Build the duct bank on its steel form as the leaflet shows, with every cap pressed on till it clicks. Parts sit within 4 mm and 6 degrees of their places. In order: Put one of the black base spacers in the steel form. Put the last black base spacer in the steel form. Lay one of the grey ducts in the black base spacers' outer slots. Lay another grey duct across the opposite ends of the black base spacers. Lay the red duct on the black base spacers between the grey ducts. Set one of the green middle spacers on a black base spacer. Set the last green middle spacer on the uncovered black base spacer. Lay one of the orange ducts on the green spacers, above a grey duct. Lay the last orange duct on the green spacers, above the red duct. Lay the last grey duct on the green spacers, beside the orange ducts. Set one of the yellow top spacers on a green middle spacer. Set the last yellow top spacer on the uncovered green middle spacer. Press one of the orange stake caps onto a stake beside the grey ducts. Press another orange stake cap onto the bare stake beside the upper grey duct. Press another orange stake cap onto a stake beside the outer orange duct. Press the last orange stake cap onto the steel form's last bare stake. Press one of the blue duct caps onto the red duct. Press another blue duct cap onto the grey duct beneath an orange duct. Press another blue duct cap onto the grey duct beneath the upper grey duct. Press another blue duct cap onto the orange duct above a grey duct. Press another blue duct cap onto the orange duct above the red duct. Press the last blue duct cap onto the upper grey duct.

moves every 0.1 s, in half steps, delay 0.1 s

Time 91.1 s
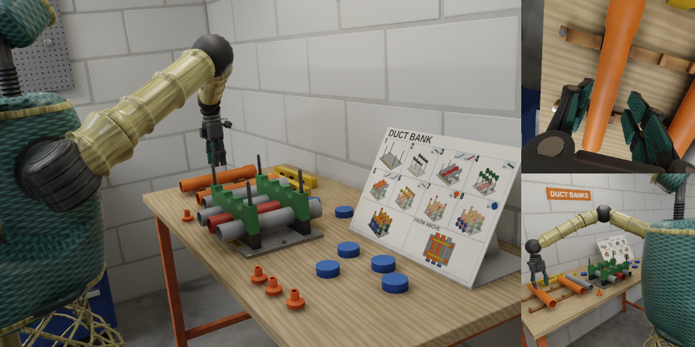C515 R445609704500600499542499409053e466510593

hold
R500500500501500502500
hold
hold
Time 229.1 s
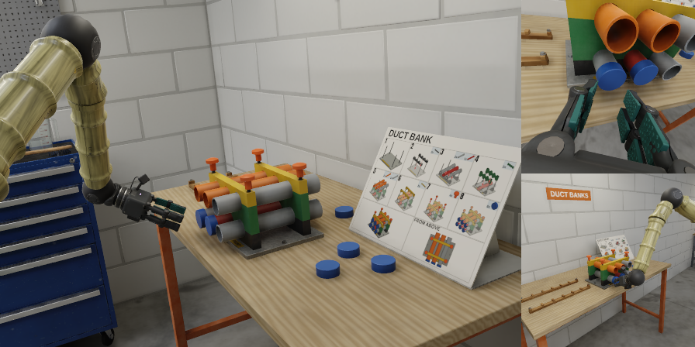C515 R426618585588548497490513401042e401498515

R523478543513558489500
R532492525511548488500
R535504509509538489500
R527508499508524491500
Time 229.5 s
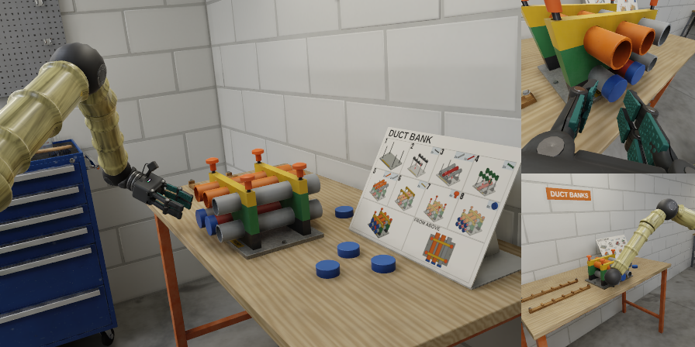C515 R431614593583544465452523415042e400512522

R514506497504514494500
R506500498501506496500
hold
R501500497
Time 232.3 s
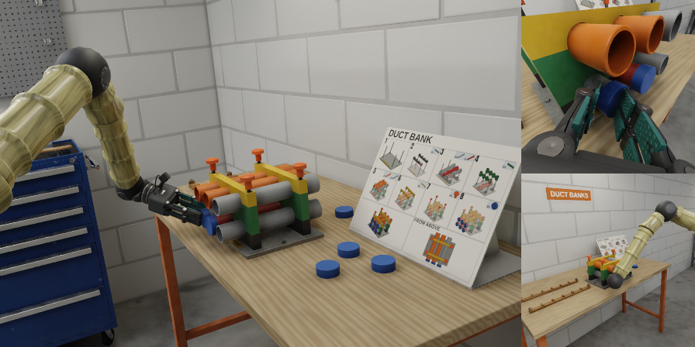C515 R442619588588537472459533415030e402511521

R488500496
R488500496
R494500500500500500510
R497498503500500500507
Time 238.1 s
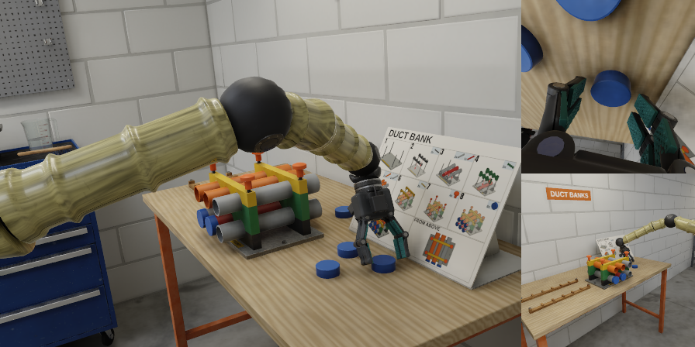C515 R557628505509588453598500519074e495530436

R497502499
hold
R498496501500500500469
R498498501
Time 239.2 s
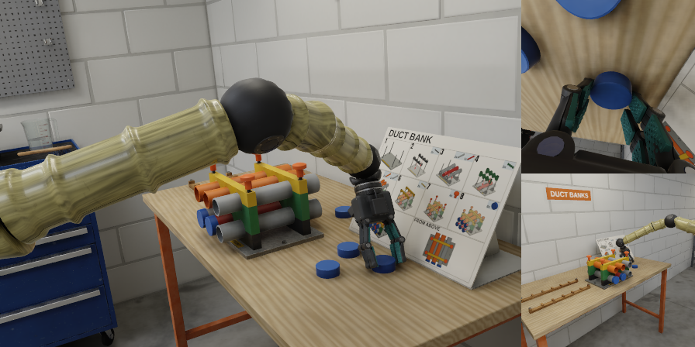C515 R556629504509588453598500519053e495531436

R496466518
R493458522
R487460519501502497500
R464464512508508493500
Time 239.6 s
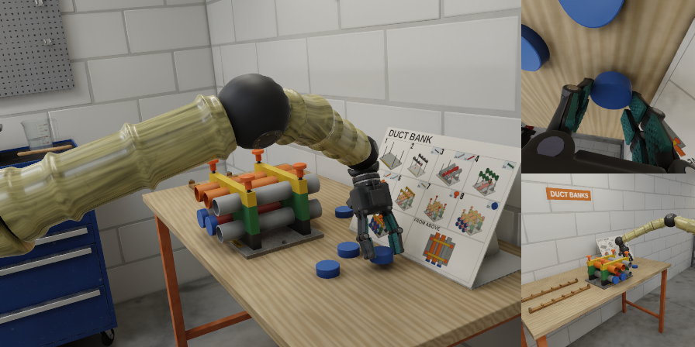C515 R556622508509588453598500519053e493527437

R435464507516514486500
R403456506525522481500
R379450510530526477500
R369456513530526477500
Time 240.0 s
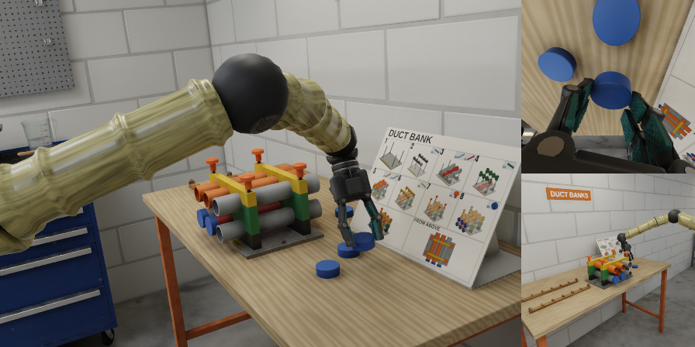C515 R539614510516592465599485506053e493516421

R365462514531528479500
R365470512533530480500
R363474509533528480500
R362480509533528480500
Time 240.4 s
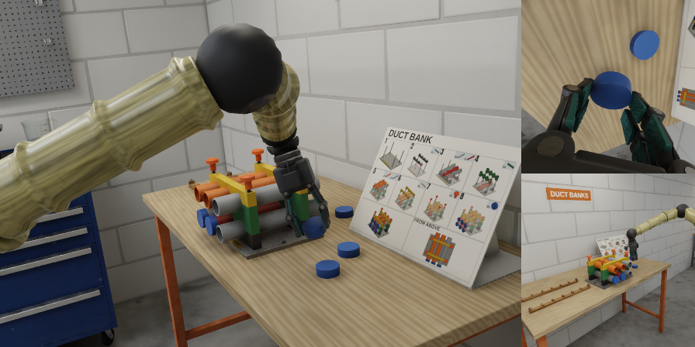C515 R510606513527595484593470480053e491509408

R362486511533528480500e489476487
R360494512535528480500e489476504
R362498509536526481500e486472522
R362502509537526483500e481468544
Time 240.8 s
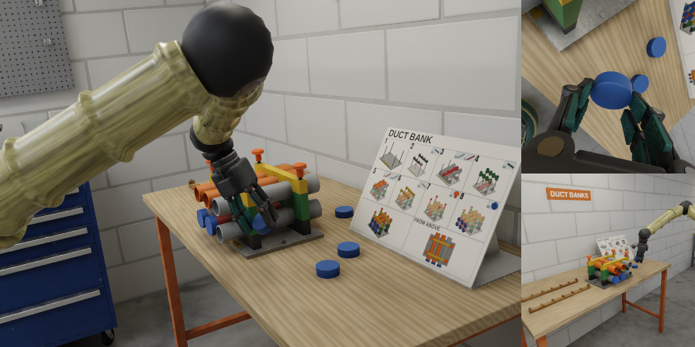C515 R480603515541591502581464453053e488502409

R362506511537526483500e477466569
R365512519537526485500
R370520527538524487500
R389532546536522488500
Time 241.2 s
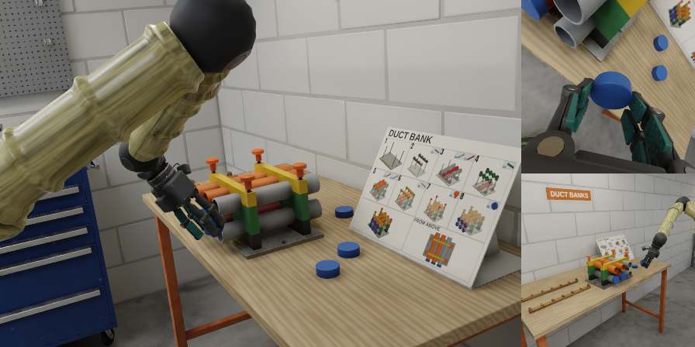C515 R450605518554582517565472429053e481495430

R420544563532520489500
R474554579533518491500e475538625
R520558584533516491500e495558590
R545550571531514492500
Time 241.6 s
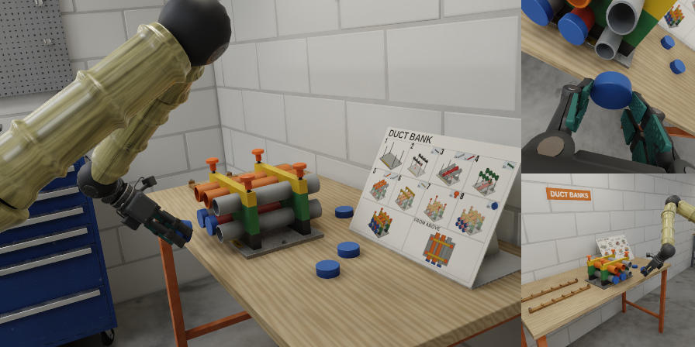C515 R438615532564572527551486415053e475501458

R550538555527510493500
R539522535519506494500
R525512519511504496500
R514506510
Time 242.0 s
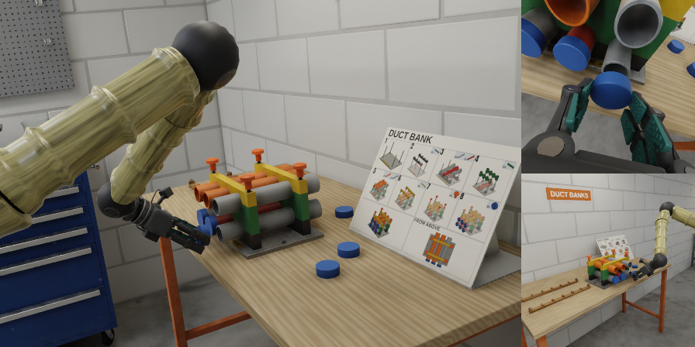C515 R446622542569563534545499411053e476508462

hold
hold
hold
hold
hold
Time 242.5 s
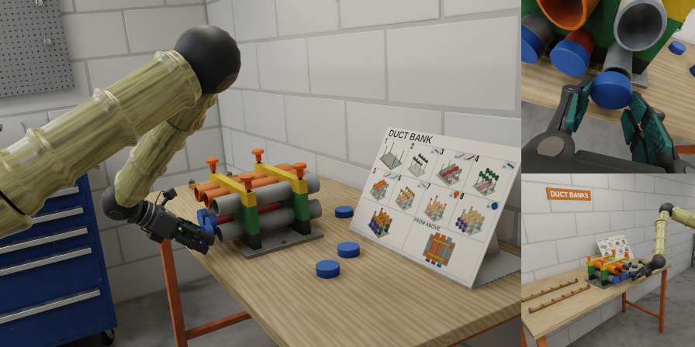C515 R448623543570563535544500410053e476508462

R502500499
hold
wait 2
R502500499
R506500500
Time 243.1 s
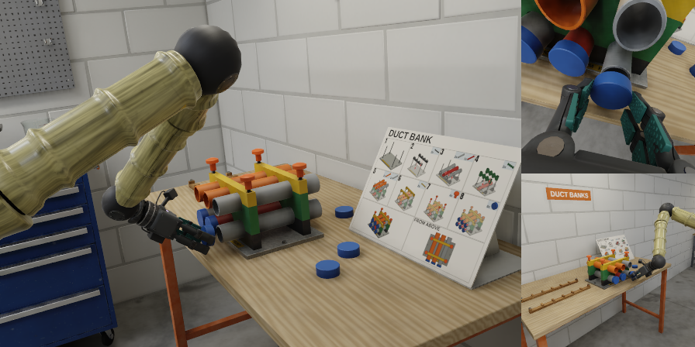C515 R448623543570563534544500410053e477509462

R511500502
R512498504
R513498506
R513500506
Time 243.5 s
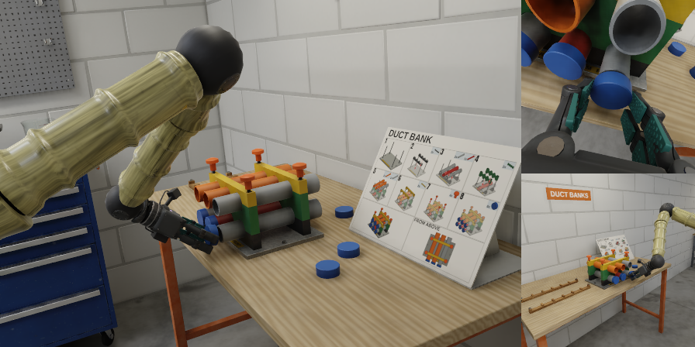C515 R451623544570563534544500410053e477509460

R511500507
R508500504
R503502501
R501504502501500497500
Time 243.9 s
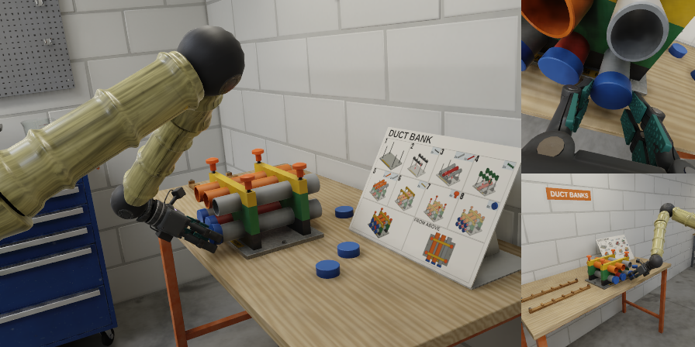C515 R453623545570563534544500410053e478509460

R503504503506500492500
R505506502509500484500
R505506502510500480500
R505506502508500480500
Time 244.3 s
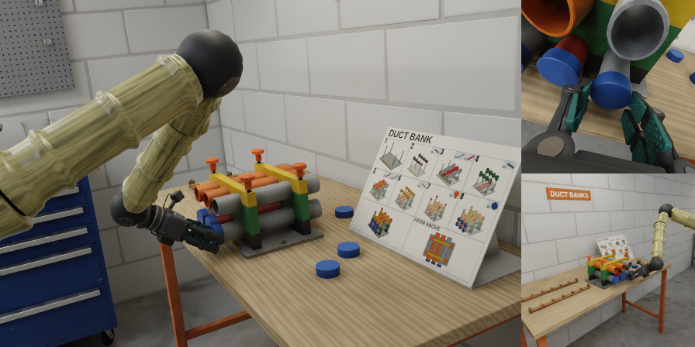C515 R454624545575555538544501410053e477510463

R506506504504500488500
R505504502
R504504501
hold
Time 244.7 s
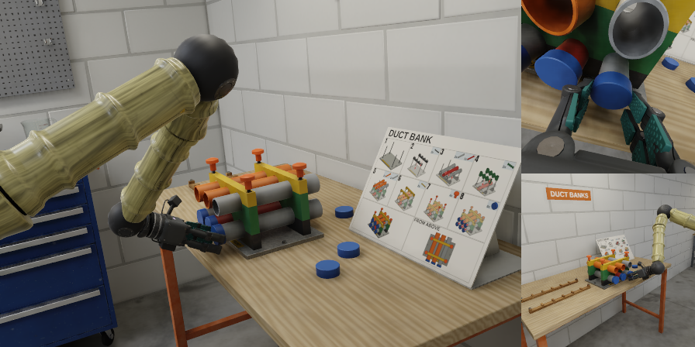C515 R455625546579548539545500411053e475512468

hold
R501500502
R501498504
R504498505
R508498506
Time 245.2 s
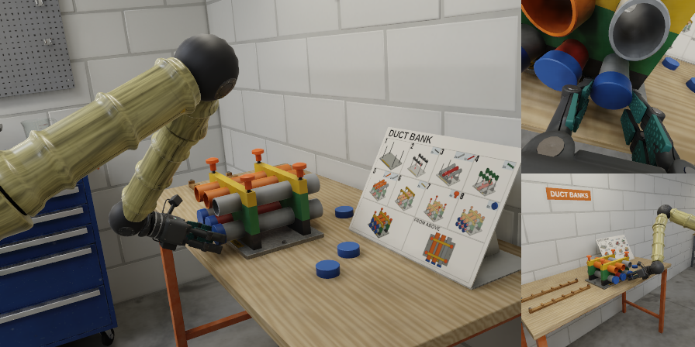C515 R455625547578548539545500410053e475512468

R511500507
R508500506500500500510
R505500502
hold
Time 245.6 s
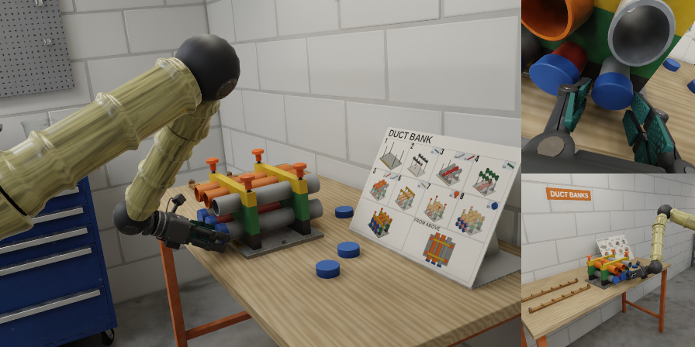C515 R457625548578548539544500410064e475512467

hold
R496500499
R483500493
R470500487
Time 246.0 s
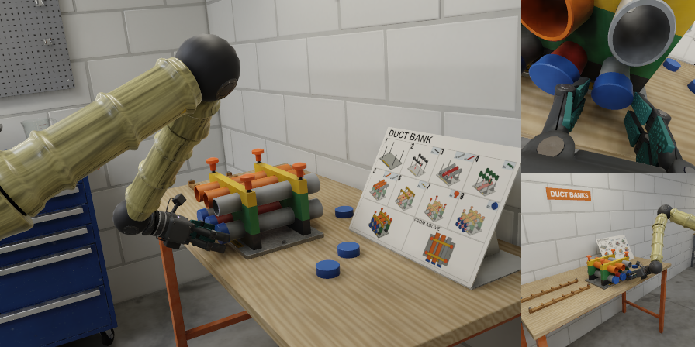C515 R456625547578548539545500410064e475512468

R467498484
R470498485500496500500
R482498483501482497500
R494496477502468495479
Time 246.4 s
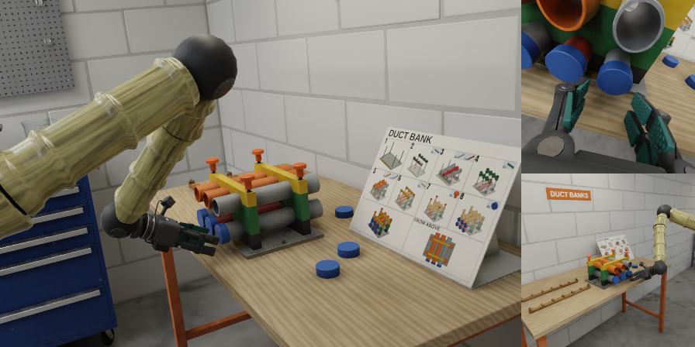C515 R450624544576548544550500413064e475511468

R509490470504452492500e529474423
R519484470505440490500
R524482471506436487500
R527482474510438486500e548494361
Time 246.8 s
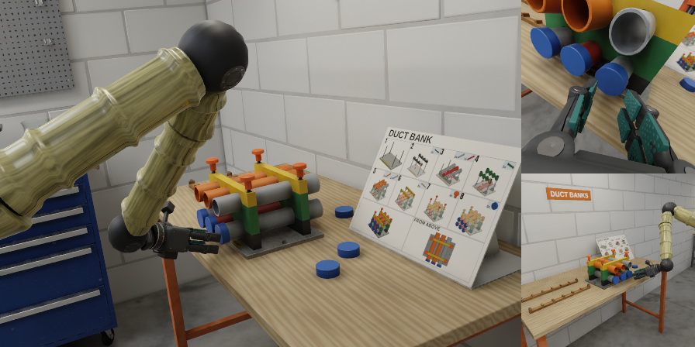C515 R453622537555541573580498440043e483507446

R530484477511440483500
R530486481513444483500
R528492488514452485500
R527496497512462485500e525534411
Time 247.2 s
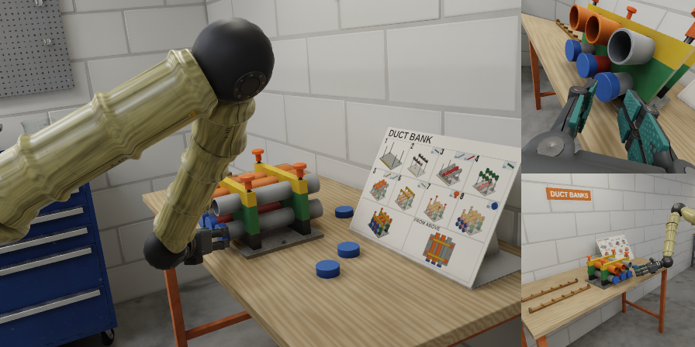C515 R459619533524528593597491477043e491511417

R520500502508476491500
R510500505504486494500
R504500505503492497500
hold
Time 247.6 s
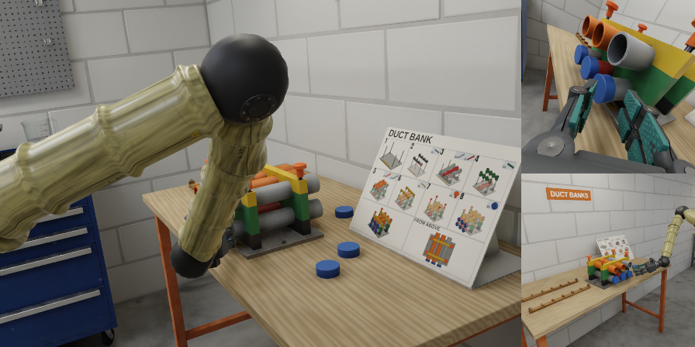C515 R462619534513523597599487490043e494515410

hold
R496498501
R497498503
R499500511
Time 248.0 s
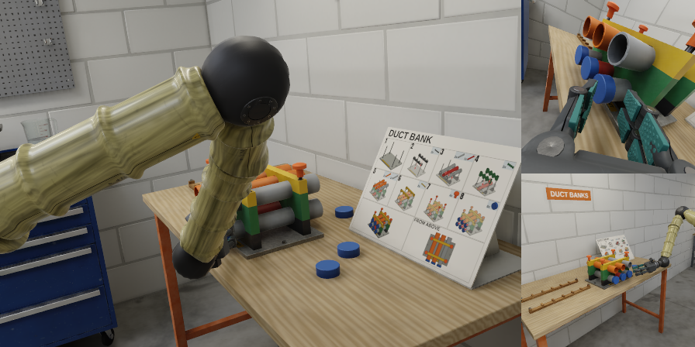C515 R462619534513523597599487490043e494515410

R501504521
R502506525
R503504522
R502502525
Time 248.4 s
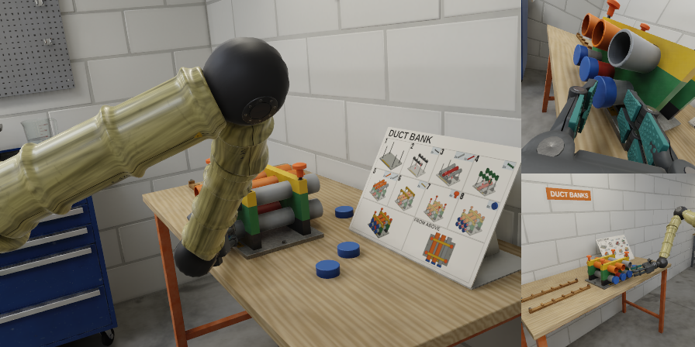C515 R462620539513523597599487490043e493516415

R501506527500500500497
R496506527
R490506520499500498492
R496504514499506498500e493494534
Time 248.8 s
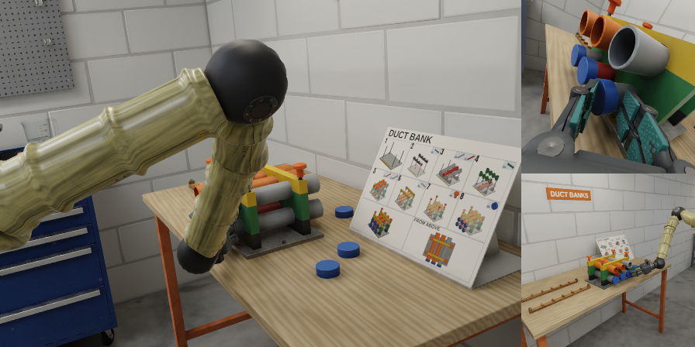C515 R463621543514522596598486489035e493516420

R498504518499510498493e491494541
R501504521501512497500e491496543
R502506525501512497490
R503506527501514496500
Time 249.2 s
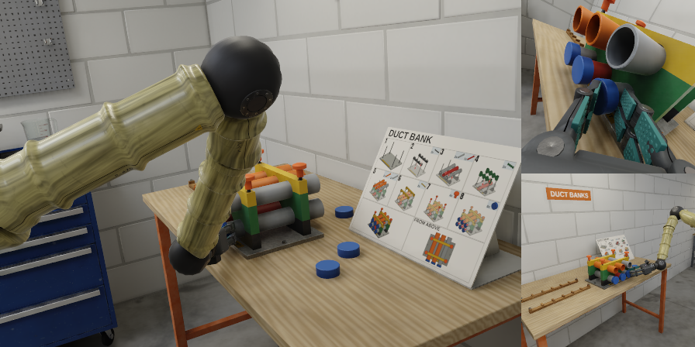C515 R463621544524521595597484479031e491515427

R503506527501516496500
hold
R502506525499504498500
R502506525500502500493
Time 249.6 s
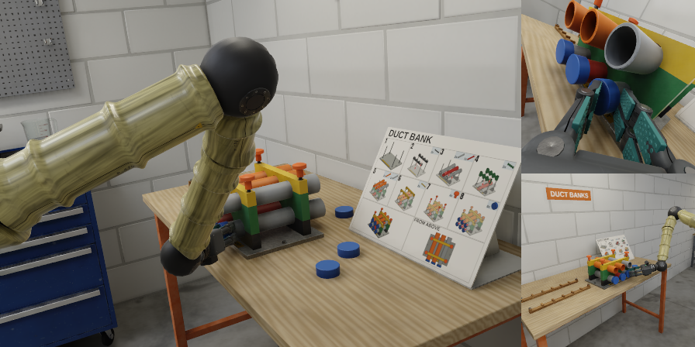C515 R463621544531520593595483473030e491515432

hold
R503504522500502500507
R502502512498498501500
R498500501498492501500
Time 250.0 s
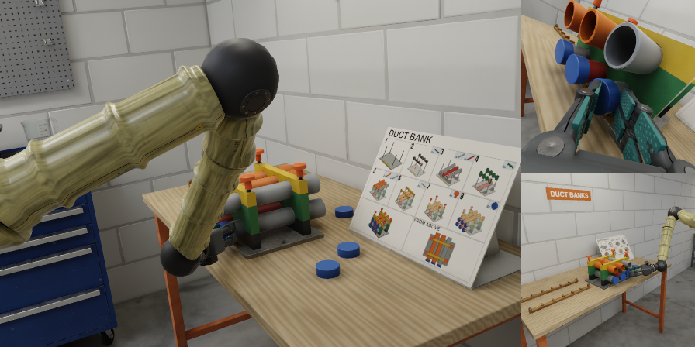C515 R463621544530520593595483473031e491515431

R491500492
R483498489
R487498492
R495498498500500500510
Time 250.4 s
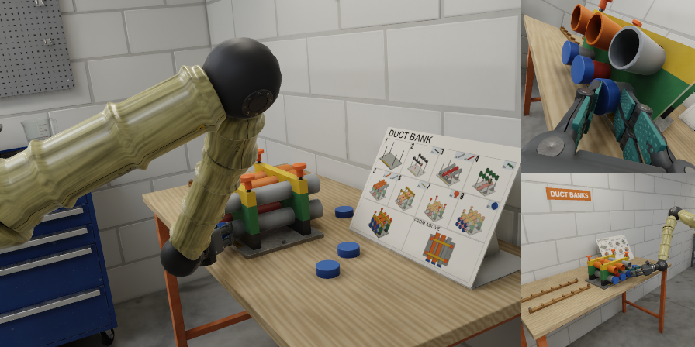C515 R461621543527521594596483476030e491515429

R502498499500500500507
R504498494
R498496482
R491492467e502494476
